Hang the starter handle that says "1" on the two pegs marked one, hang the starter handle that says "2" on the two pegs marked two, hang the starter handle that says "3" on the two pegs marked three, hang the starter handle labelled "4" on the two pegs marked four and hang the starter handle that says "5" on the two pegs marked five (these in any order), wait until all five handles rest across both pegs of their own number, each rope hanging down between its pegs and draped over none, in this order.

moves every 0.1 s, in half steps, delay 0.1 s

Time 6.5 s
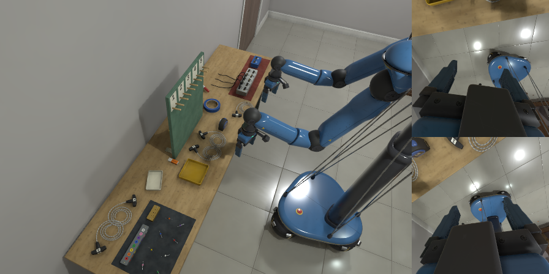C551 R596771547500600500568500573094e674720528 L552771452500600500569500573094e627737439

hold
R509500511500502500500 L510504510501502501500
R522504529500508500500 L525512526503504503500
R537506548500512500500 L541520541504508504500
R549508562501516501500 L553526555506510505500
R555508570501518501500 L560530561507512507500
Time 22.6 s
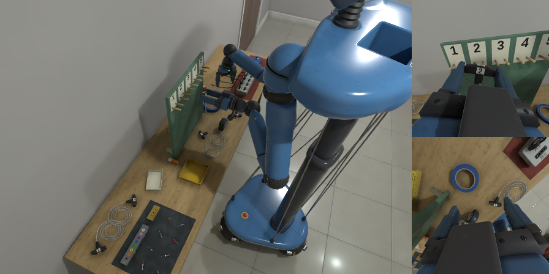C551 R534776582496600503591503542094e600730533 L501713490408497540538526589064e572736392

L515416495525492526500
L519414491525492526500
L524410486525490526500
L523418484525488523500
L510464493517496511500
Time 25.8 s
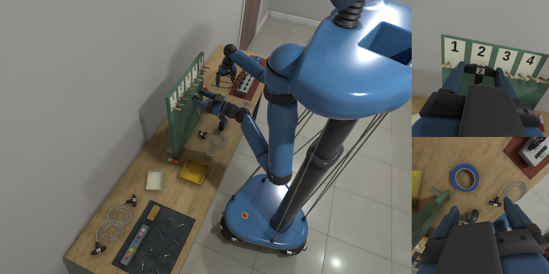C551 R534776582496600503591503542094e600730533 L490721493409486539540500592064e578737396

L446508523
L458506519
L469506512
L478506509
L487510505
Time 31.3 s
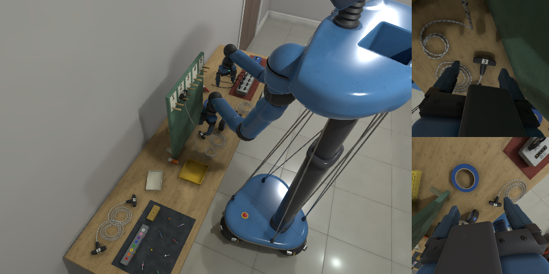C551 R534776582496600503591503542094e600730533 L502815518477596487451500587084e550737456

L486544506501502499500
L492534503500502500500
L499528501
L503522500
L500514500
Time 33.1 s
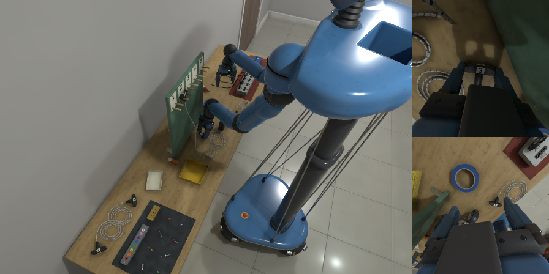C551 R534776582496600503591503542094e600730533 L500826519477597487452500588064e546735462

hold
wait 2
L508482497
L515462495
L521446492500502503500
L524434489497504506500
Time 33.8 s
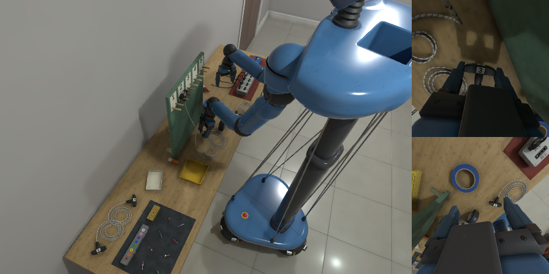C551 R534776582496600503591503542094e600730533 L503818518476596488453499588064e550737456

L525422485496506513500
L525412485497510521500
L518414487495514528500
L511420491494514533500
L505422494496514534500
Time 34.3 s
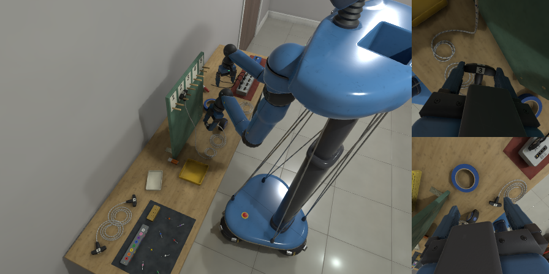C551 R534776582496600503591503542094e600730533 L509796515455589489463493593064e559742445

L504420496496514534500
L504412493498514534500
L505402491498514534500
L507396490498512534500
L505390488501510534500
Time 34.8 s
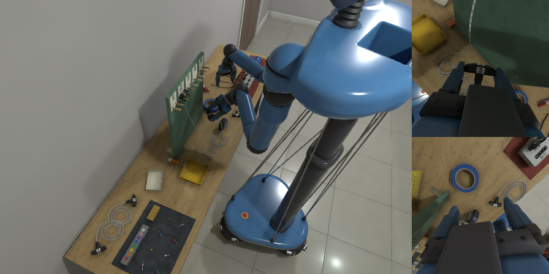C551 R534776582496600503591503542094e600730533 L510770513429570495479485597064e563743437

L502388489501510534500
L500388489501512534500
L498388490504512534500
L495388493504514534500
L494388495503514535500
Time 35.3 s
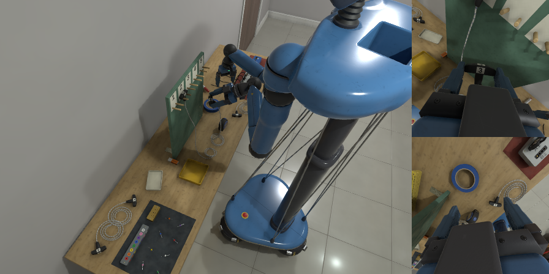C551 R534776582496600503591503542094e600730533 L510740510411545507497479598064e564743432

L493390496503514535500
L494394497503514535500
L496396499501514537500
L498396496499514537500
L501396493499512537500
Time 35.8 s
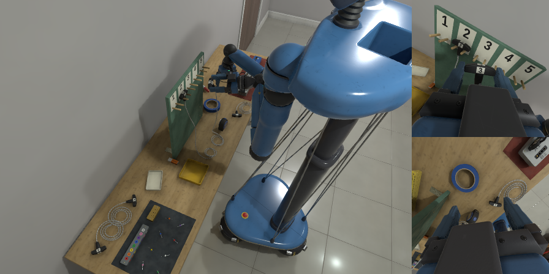C551 R534776582496600503591503542094e600730533 L509710509403514520517480596064e564744429

L507396490499512537500
L512398487499512537500
L515402481500514535500
L515418481500516533500
L501482496497514521500
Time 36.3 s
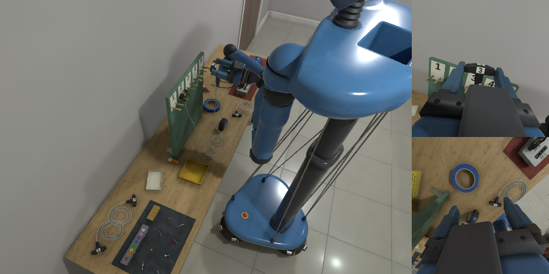C551 R534776582496600503591503542094e600730533 L512684505407484533534489593064e564744423

L485552513492512509500
L477590519487508502500
L472602518489504498500
L474598514491502495500
L476590508491502495500
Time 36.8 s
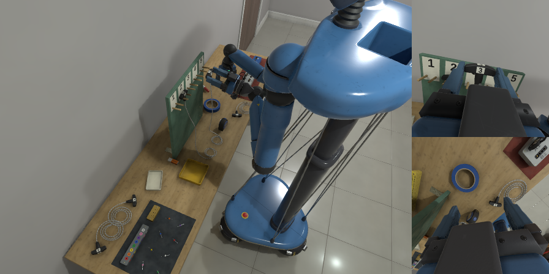C551 R534776582496600503591503542094e600730533 L506706509410485540541498591064e566742411

L479576505494500495500
L483558503496500496500
L490532502
hold
hold
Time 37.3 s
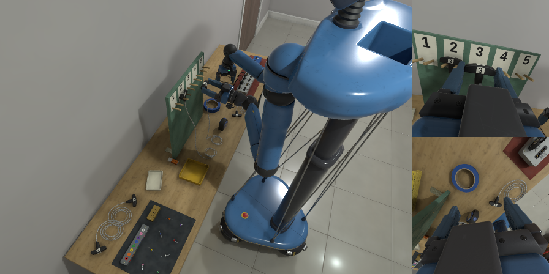C551 R534776582496600503591503542094e600730533 L502719510409489541541500591064e567742408

hold
hold
hold
hold
hold
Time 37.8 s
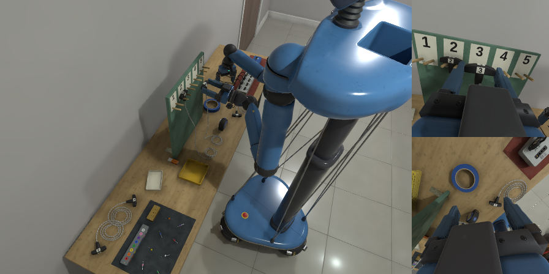C551 R534776582496600503591503542094e600730533 L502719510409489541541500591064e567742408

hold
hold
L476504511501500501500
L451510520501498501500
L446510523
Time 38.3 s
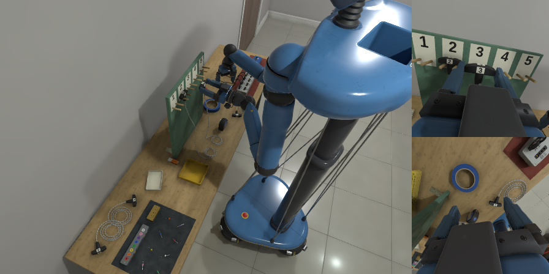C551 R534776582496600503591503542094e600730533 L497720512409488540540500592064e568742412

L451510520
L460508517500500500500
L469506512
L478506509
L483506509
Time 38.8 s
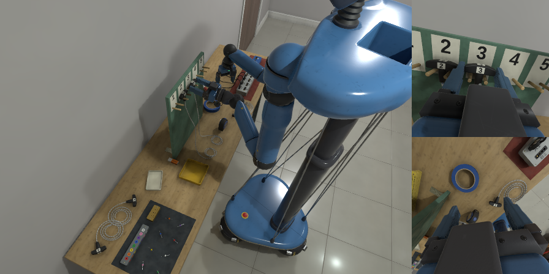C551 R534776582496600503591503542094e600730533 L486723516409488540540500592064e567743419

L490508505
L494510503500500500514
L499506501500500500504
hold
L501500499
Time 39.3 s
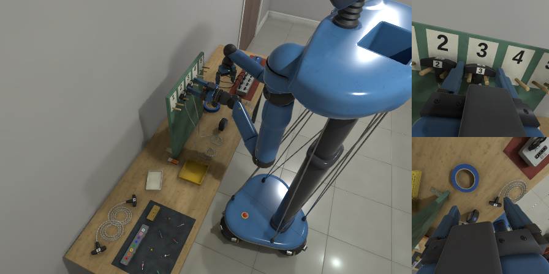C551 R534776582496600503591503542094e600730533 L484725517409488540540500592078e567743420

hold
hold
hold
hold
hold
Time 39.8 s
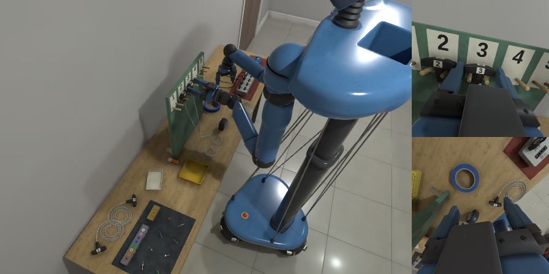C551 R534776582496600503591503542094e600730533 L484725517409488540540500592068e567743420

R517482497506502505500 L510498495
R535462494510504512500 L519496491
R552448491515506516500 L529494486
R560440488518508519500 L536492484501500501508
R567434483518508522500 L542492481
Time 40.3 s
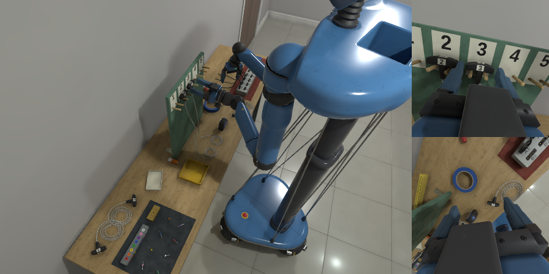C551 R544765580484598514592510538094e612737526 L490724515409487540540500592068e568743416

R570430483519508523500 L546492480500500500516
R569432482521508522500 L543492480
R563436482518508519500 L535494483
R553446484515506516500 L518496489
R541460489512504514500
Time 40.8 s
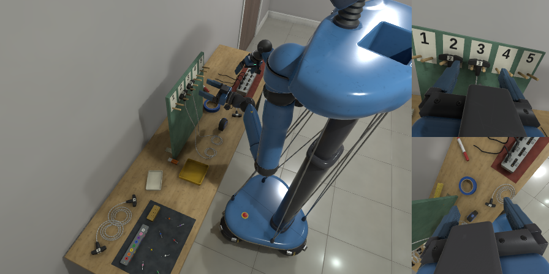C551 R562747575466589532591522535094e629743513 L501722510409487540540500592084e567742409

R521478495 L499500501
R506494500
hold
hold
hold
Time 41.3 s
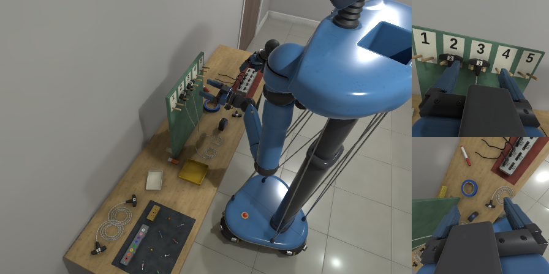C551 R565745575464587534591524535094e632743511 L500722510409487540540500592084e567742409

R501504499e501506499 L501506499e500506500
R501516499e501518499 L501516499e500518500
R500528500e501530499 L500528500e500530500
R499538501e501538499 L500538500e500538500
R499548501e504542496 L500546500e500540500
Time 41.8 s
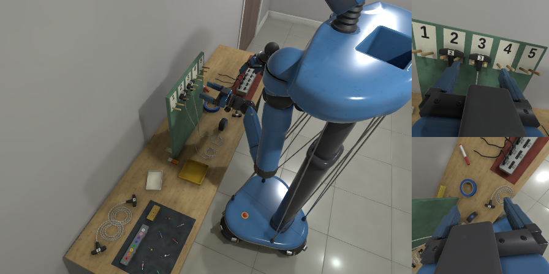C551 R565751575464587534591524535094e632749511 L500728510409487540540500592084e567748409

R500548500e505542494 L500548500e500540500
R501544499e504540496 L500546500e500540500
R501542499e503540497 L500542500e500540500
R500536500e500540500 L500536500e500540500
R500536500e500540500 L500536500e500540500
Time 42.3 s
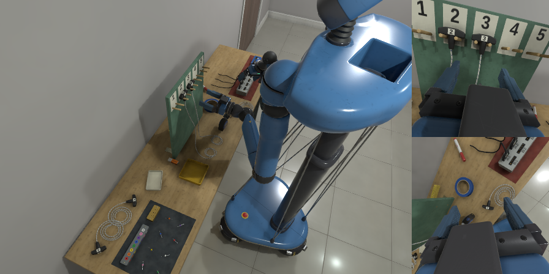C551 R565763574464587534591524535094e633760510 L500741510409487540540500592084e567759409

R500540500e501540499 L500540500e500540500
R500538500e500540500 L500538500e500540500
R500536500e499540501 L501536499e500540500
R500538500e500540500 L501538499e500540500
R500540500e501540499 L500542500e500540500
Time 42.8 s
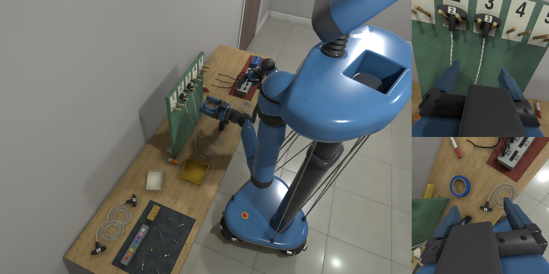C551 R565774575464587534591524535094e633771510 L501752510409487540540500592084e567770409

R500538500e500540500 L500538500e499540501
R500538500e500540500 L500536500e499540501
R500538500e500540500 L500538500e499540501
R500538500e500540500 L500538500e499540501
R500534500e499540501 L500534500e499540501
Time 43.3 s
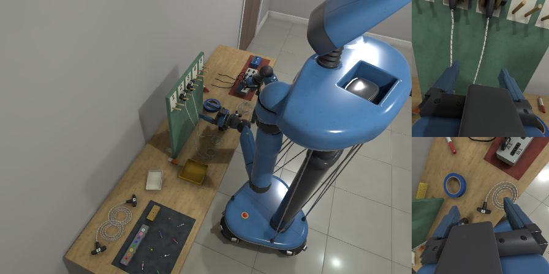C551 R565784575464587534591524535094e633780511 L500762510409487540540500592084e567779409

R500524500e495536506 L500524500e500538503
R500512500e496522504 L500514500e500524503
L500504500
hold
hold
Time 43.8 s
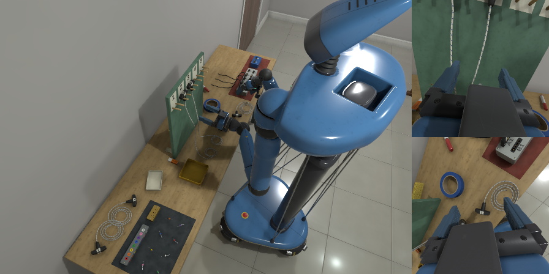C551 R565789575464587534591524535094e631788512 L500766510409487540540500592084e567786409

hold
hold
B500501500
B499505502
B498511505
B497517507
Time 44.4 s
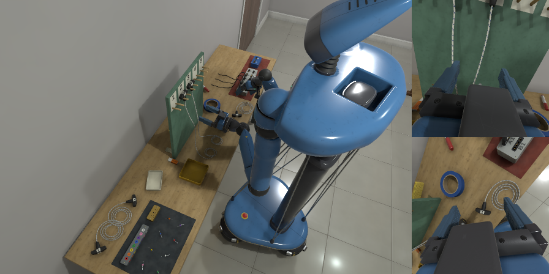C551 R563789573463587533590525535094e630788510 L499767508409487539539500592084e566786407

B496522509
B495527511
B494532513
B493536515
B492540517
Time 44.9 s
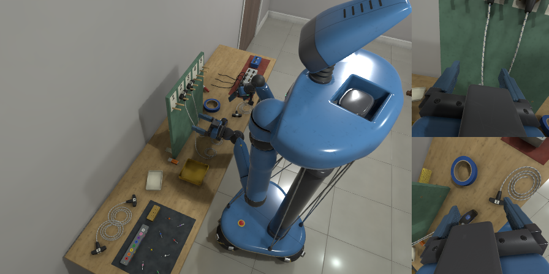C551 R549789556462587532589524539094e618788496 L488767488407487535535500594084e560786391

B491544519
B490547520
B490550521
B490552522
B490554523
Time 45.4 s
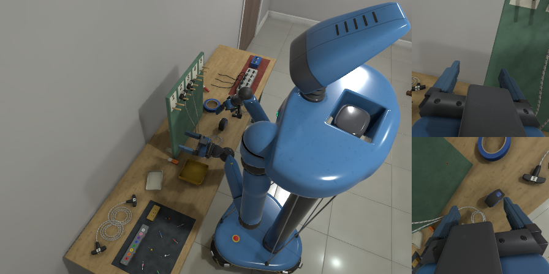C551 R526789527460587529585524546094e601788473 L471767454405487527528500596084e551786363

B489555523
B489556523
B489556524
B489555524
B489554523
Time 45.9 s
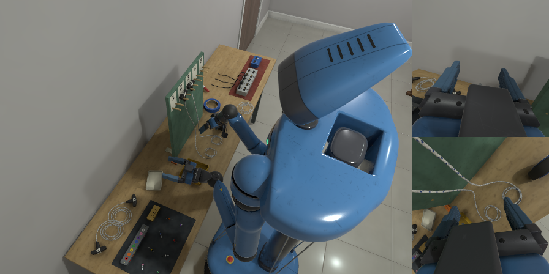C551 R503789491457587525581524554094e583788444 L455767414403487518519500598084e543786330

B489553522
B490551521
B491547520
B491544519
B492541517
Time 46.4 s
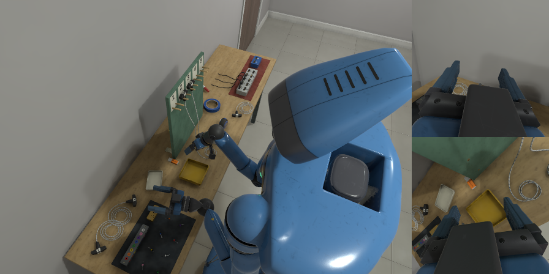C551 R486789457455587522576524560094e569788417 L444767376401487511511500599084e539786300

B493537515
B494532514
B495527512
B496522509
B497517507
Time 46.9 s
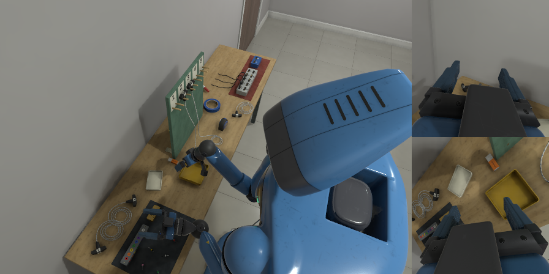C551 R477789436454587520573524564094e562788400 L439767353401487506506500600084e537786282

B498512505
B499506503
hold
hold
hold
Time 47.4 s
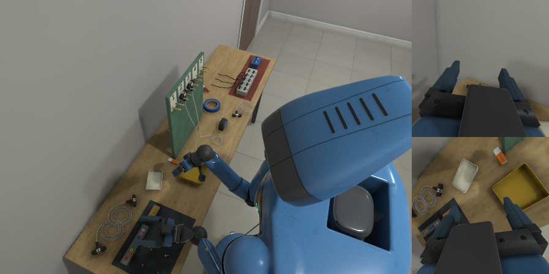C551 R475789432454587519572524565094e560788397 L438767349401487505505500600084e537786278

hold
hold
L483512503492500488500
L468524511483500474500
L464528516482502470500
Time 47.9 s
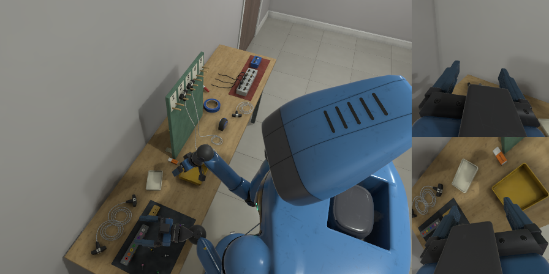C551 R475789432454587519572524565094e560788397 L435769350400497505505505600084e536787281

L464530513482504470500
L462530511482504470500
L461530513482504470500
L459530511482506470500
L459530509482506470500
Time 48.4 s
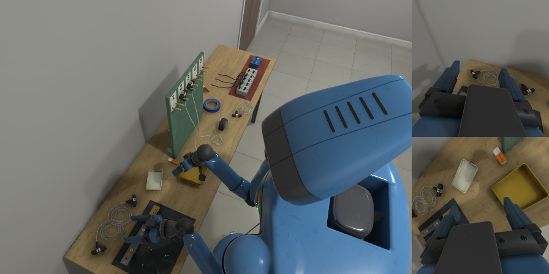C551 R475789432454587519572524565094e560788397 L424778353404527507513520597084e529788292

L459528509483506471500
L459526509483508471500
L459524506485512469500
L459520503488512469500
L459516500488514469500
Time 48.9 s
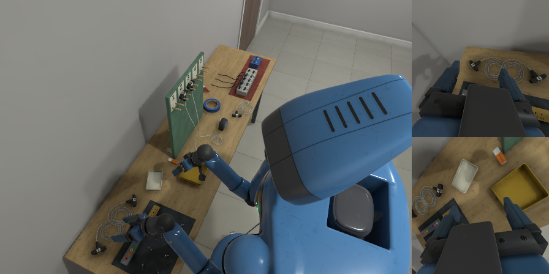C551 R475789432454587519572524565094e560788397 L413785355415552509527528592084e519787301

L459516497488516469500
L457516496488516472500
L456516495488516472500
L459516492488516472500
L460518490488516472500
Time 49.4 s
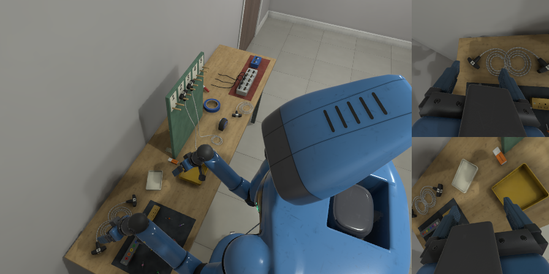C551 R475789432454587519572524565094e560788397 L400790354437577513551528582084e498781311

L461520492486516474500
L464522491486516474500
L470522491483518474500
L473522491483518474500
L476520491486518474500
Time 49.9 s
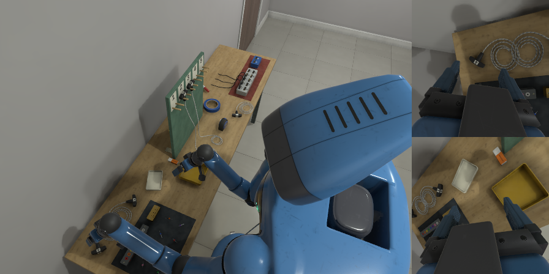C551 R475789432454587519572524565094e560788397 L390796352461592510570522568084e481772315

L480518489488518475500
L484518491488518475500
L487520488488520475500
L491520486489520474500
L495524487491518475500
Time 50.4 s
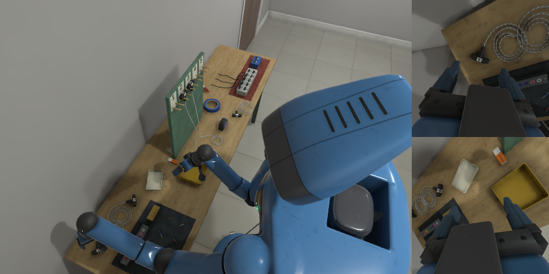C551 R475789432454587519572524565094e560788397 L386802348487599503585509551084e466760318

L500534489492516479500
L502540489495512485500
L503524494497506492500
L501506499
hold
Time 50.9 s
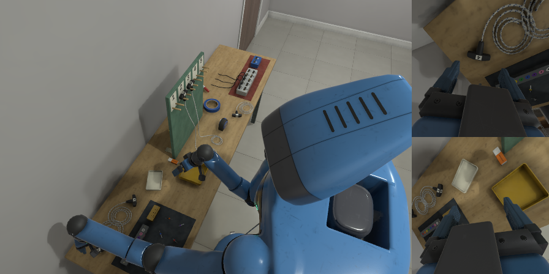C551 R475789432454587519572524565094e560788397 L386810346500600500590500543084e461753319

hold
L496524502
L490550502
L492552500501500501500
L497544500
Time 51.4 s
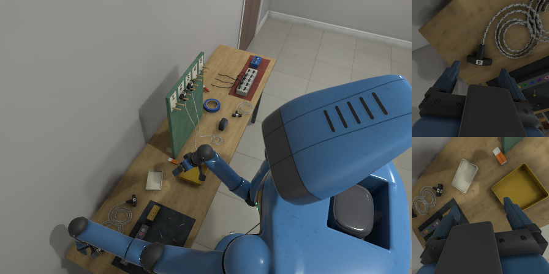C551 R475789432454587519572524565094e560788397 L385818346500600500590500543084e459752319

L500538500
L499530501
L499522501
L500518500
L501512499
